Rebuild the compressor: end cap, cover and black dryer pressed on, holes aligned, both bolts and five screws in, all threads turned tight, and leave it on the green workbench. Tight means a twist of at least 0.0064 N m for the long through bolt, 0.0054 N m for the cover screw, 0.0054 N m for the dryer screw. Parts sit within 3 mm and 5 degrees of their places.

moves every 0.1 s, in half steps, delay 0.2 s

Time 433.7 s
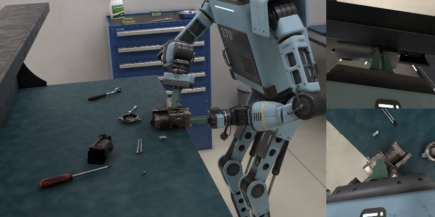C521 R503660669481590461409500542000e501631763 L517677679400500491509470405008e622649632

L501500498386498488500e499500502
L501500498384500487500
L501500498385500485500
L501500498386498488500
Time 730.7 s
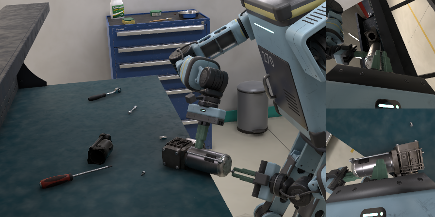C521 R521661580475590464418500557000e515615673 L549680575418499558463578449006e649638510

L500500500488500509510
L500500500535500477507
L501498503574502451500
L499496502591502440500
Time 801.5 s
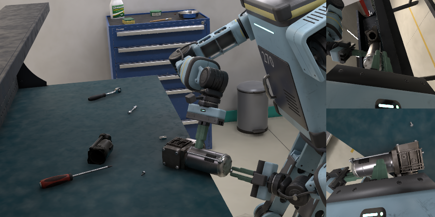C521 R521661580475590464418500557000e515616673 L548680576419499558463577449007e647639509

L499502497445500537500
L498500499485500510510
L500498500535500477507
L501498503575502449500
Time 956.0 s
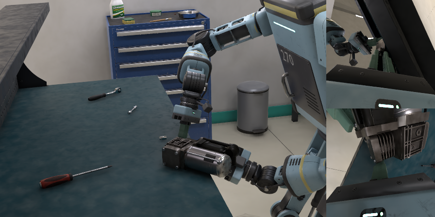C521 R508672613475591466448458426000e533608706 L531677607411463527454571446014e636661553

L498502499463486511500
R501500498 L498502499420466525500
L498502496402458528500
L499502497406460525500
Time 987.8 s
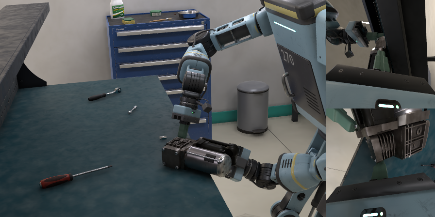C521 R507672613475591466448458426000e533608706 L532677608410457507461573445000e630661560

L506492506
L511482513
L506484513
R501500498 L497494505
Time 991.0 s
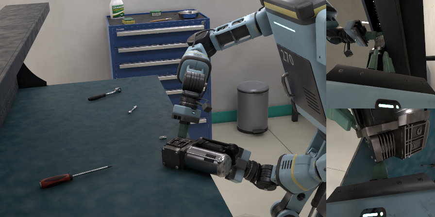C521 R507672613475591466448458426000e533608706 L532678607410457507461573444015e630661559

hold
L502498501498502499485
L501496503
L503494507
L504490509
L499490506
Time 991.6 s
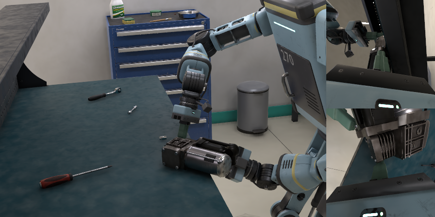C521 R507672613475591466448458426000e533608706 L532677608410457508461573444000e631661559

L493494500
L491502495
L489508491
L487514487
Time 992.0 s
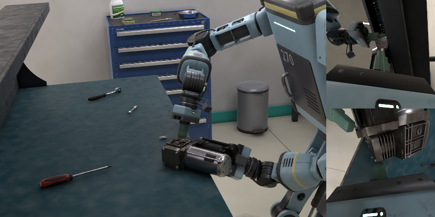C521 R507672613475591466448458426000e533608706 L532676609410457508460573444000e631661559

L488512488
R500500500 L493510491
L500504496
L507492504
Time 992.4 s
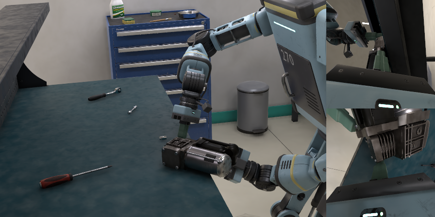C521 R507672613475591466448458426000e533608706 L531678607410457508460573444000e629661559

R503500499 L511482513
L506484513
L497494505
L493504496
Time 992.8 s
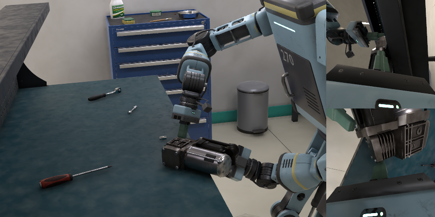C521 R507672613475591466448458426000e533608706 L532676609410458508461573444000e631661559

L491508492
L487512487
L488514486
R500500500 L493510489
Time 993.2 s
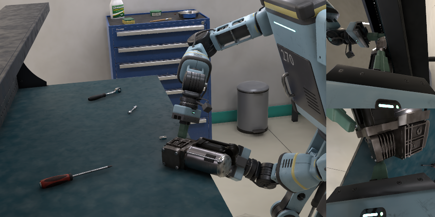C521 R507672613475591466448458426000e533608706 L532677608410457508460573444000e630661559

R501500498 L501504498
L508492507
L511480516
L504484512
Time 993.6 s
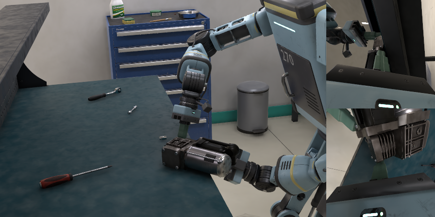C521 R507672613475591466448458426000e533608706 L532678607410457508461573444000e630661559

L498494503
L493502496
L492508490
L488514486
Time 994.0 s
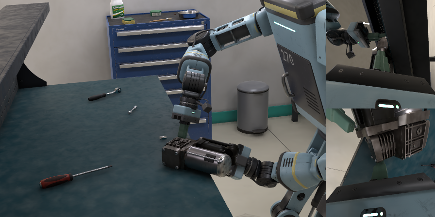C521 R507672613475591466448458426000e533608706 L532676609410457508461573444000e631661559

L488514486
L494510490
L500504496
L508492507
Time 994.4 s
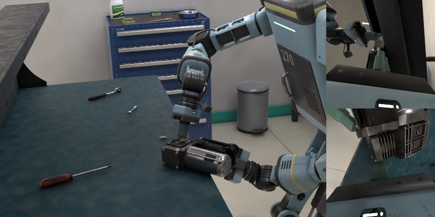C521 R507672613475591466448458426000e533608706 L531678607410457508460573444000e629661559

L511482516
L506484513
L498492503
L493502496
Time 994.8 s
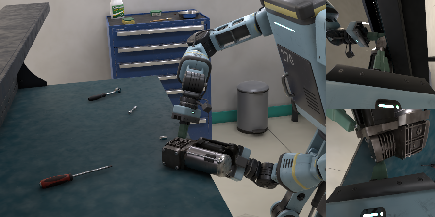C521 R507672613475591466448458426000e533608706 L532676609410458508461573444000e631661559

L489508491
L487514487
L488512486
L490508489
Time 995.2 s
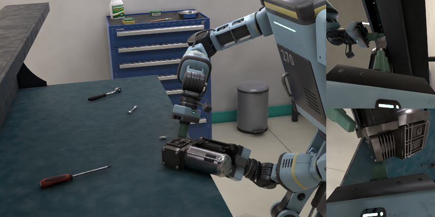C521 R507672613475591466448458426000e533608706 L532677608410457508460573444000e630661559

hold
hold
L496504495
L500506496501498498515
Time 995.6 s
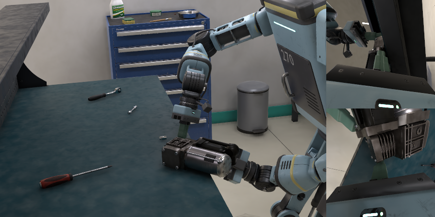C521 R507672613475591466448458426000e533608706 L531678607410457508460573444000e629661559

R500500500 L506500501
L509494508
L508494507
R503500499
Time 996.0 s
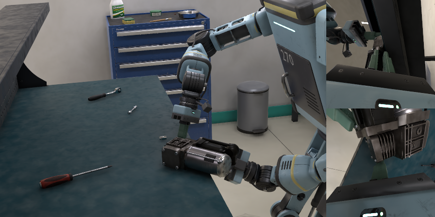C521 R507672613475591466448458426000e533608706 L532678607410458507461573444015e629661559

hold
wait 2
L500498500502500501485
L501496503
L500492507
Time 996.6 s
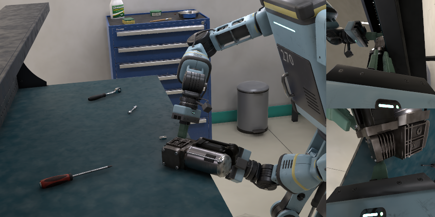C521 R507672613475591466448458426000e533608706 L532678608410458507461573444015e630661559

L502488508
L501490505
L496496502
L493504496
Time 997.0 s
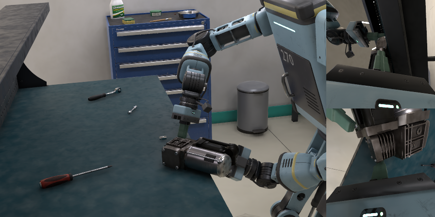C521 R507672613475591466448458426000e533608706 L532676609410457507461574445000e631661560

L491510492
L488512488
R500500500 L488512486
L494508490
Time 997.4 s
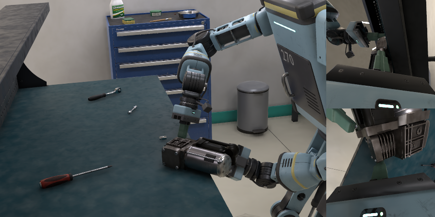C521 R507672613475591466448458426000e533608706 L532677608410457507461573445000e630661560

R501500498 L500504496500500500500
L508492507
L511482516
L506484513
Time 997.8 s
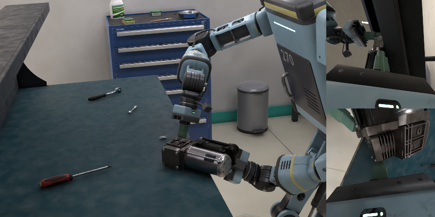C521 R507672613475591466448458426000e533608706 L531678607410457507461573445000e630661559

L498494503
L491502495
L492510490
L488514486
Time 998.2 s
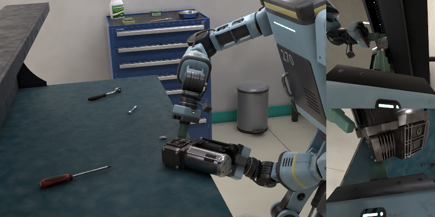C521 R507672613475591466448458426000e533608706 L532676609410457507461573445000e631661560

L489512487
L494508490
L500504496
L506492506
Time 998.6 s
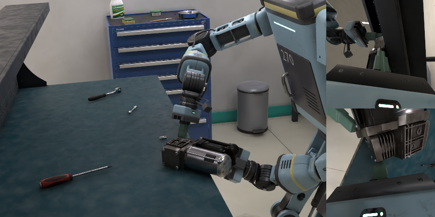C521 R507672613475591466448458426000e533608706 L531678607410457508460573445000e629661559

L512482514
L506484513
L497494505
L491502495
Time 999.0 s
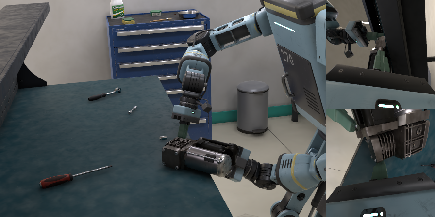C521 R507672613475591466448458426000e533608706 L532676609410457507461573445000e631661560

L490510489
L488514486
L488512488
R502502501 L495508492
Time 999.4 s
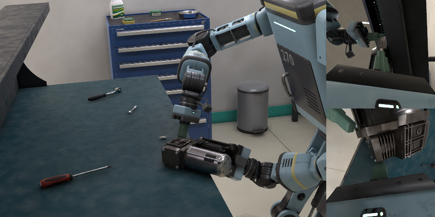C521 R507672613475591466448458426000e533608706 L532677608410457507460573445000e630661560

L500504496
L508494507
L512482514e513500498
L506484513
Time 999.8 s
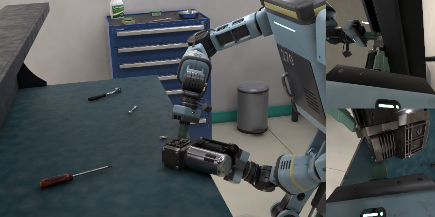C521 R507672613475591465448458426000e533608706 L531678607410457507460573445000e629661560

R501500498 L496494502
L493502496
L492508490
L488514488
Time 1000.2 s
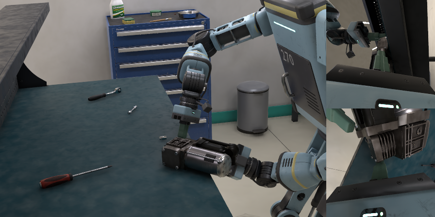C521 R507672613475591466448458426000e533608706 L532676609410457507461573445000e630661559

L487514487
hold
L492502493
hold
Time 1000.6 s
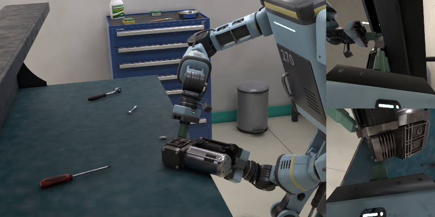C521 R507672613475591466448458426000e533608706 L531678607410457508460573445000e628661559

hold
hold
hold
L499502495
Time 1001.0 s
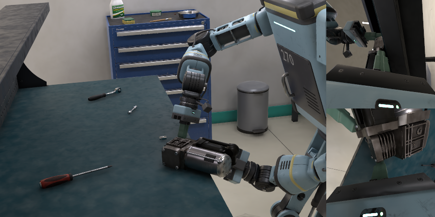C521 R507672613475591466448458426000e533608706 L531678607410457508460573445000e628661559

L501504494501498498515
L505500499
L512492507
hold
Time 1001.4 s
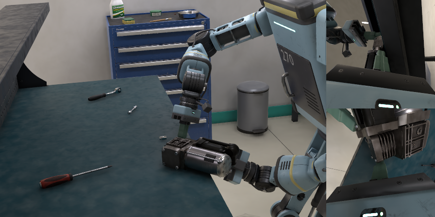C521 R507672613475591466448458426000e533608706 L531679606410457507461574445004e629661559

L503498502
hold
hold
hold
L499500502500500500485
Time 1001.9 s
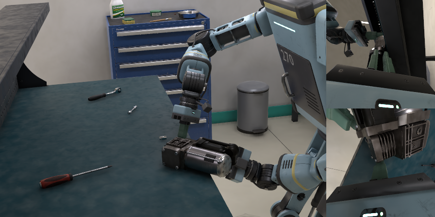C521 R507672613475591466448458426000e533608706 L532678607410458507461574445015e630661559

L498498503497500501500
L499492506
L500488507
L499492506
L495496501
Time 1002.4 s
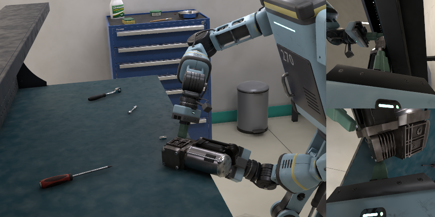C521 R507672613475591466448458426000e533608706 L532677609410457507461573444000e631661559

L493502496
L492508490
L488512486
R500500500 L488514486
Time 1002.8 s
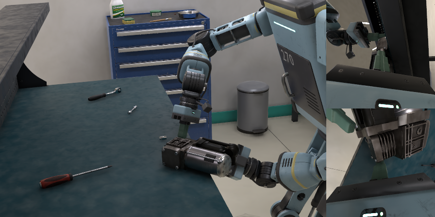C521 R507672613475591466448458426000e533608706 L532677609410457507461573444000e630661560

L493510491
R501500498 L501504498
L508492507
L512482514
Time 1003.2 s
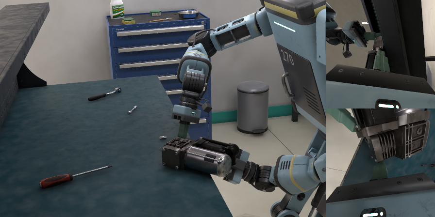C521 R507672613475591466448458426000e533608706 L531679607410457508461573444000e628661559

L506484510
L497494505
L492502498
L491508492
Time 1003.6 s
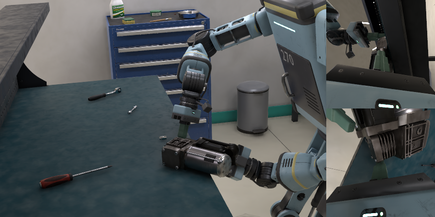C521 R507672613475591466448458426000e533608706 L532676609410457507461573444000e631661560

L487514487
L488514486
R500500500 L493510489
L500504496
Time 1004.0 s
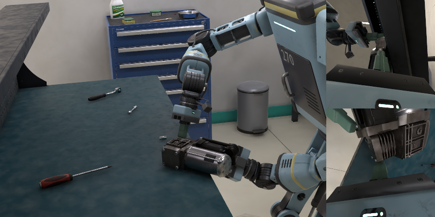C521 R507672613475591466448458426000e533608706 L531678608410457508461573444000e629661560

R501500498 L508492507
L511482516
L506484513
L498494503
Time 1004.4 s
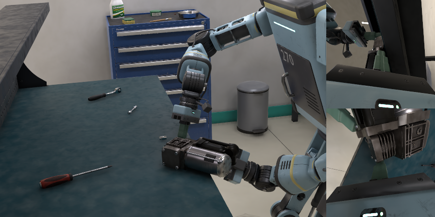C521 R507672613475591466448458426000e533608706 L532677608410457507461573444000e630661560

L493502496
L492510490
L489514487
L489514487
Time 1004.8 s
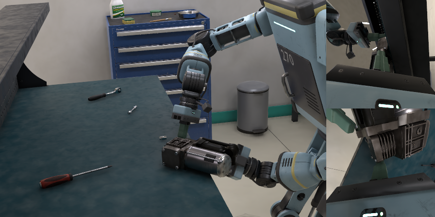C521 R507672613475591466448458426000e533608706 L532676609410457508461573444000e630661560

L494508490
L500504496
L508492507
L512482514
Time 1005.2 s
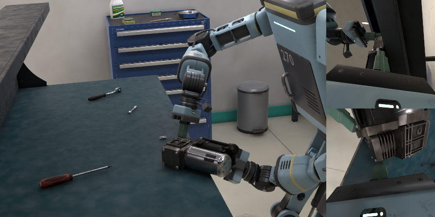C521 R507672613475591466448458426000e533608706 L531679607410457508461573444000e629661559

L504484512
L497494505
L493502496
L492508490
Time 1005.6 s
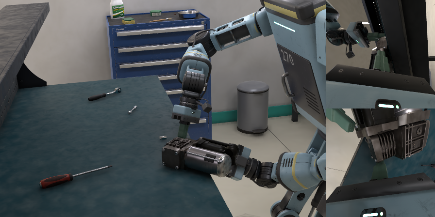C521 R507672613475591466448458426000e533608706 L532676609410457507461573444000e631661560

L488514486
L487514487
L491508492
R500500500
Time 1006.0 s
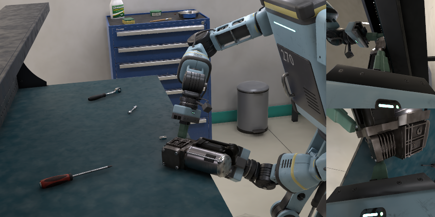C521 R507672613475591466448458426000e533608706 L531678607410457508461573444000e629661560

hold
hold
R501500498 L499504495503500499500
L503504495503500499515
L509498501501500498500
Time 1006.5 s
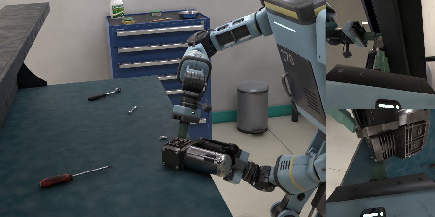C521 R507672613475591466448458426000e533608706 L531679607410457508460573444000e628661559

L512492507
hold
L503498502
hold
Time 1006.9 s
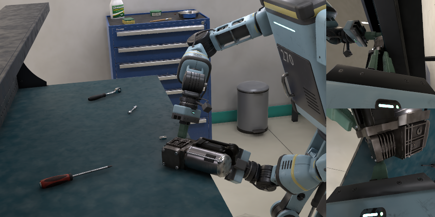C521 R507672613475591466448458426000e533608706 L532678607410458507461574445015e630661559

L500500500
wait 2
L497498501499500502485
L495496504
L500492507
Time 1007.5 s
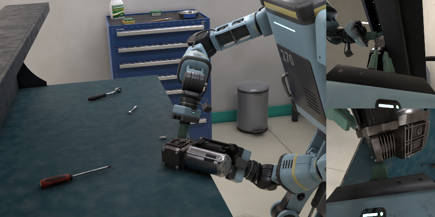C521 R507672613475591466448458426000e533608706 L532678608410458507461574445015e631661559

L504490509
L499492506
L495494501
L493502496
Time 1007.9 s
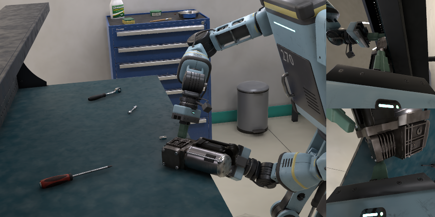C521 R507672613475591466448458426000e533608706 L532676609410457507461573444000e631661560

L490508489
L488512486
L488514486
L493510489
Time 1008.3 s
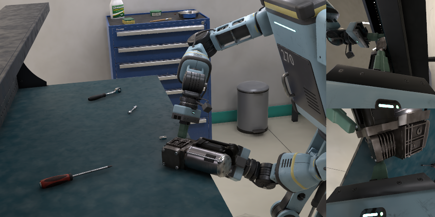C521 R507672613475591466448458426000e533608706 L531677608410457508460573444000e630661560

R500500500 L499504495
L506490506
R501500498 L511480513
L506484513
